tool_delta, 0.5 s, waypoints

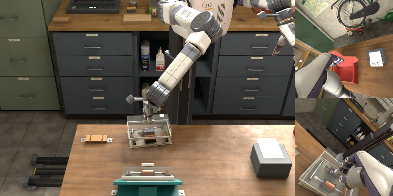R 6 910 1150, 0 100 -1, -17 1 98, 7, tips 16 35 124, 24 57 125, 7 56 126, -10 43 56, -22 41 51. L 527 646 1175, 0 100 0, -51 0 86, 96, tips 15 12 123, 21 -106 124, 4 -106 125, -13 -107 122, -28 -104 102. Base. Camera 1009, 0 57 82, 100 0 0

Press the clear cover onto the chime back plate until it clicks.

R500498530498498494493t500517494i499492497m499490495r500499500l500501500 L500500500 B500500500
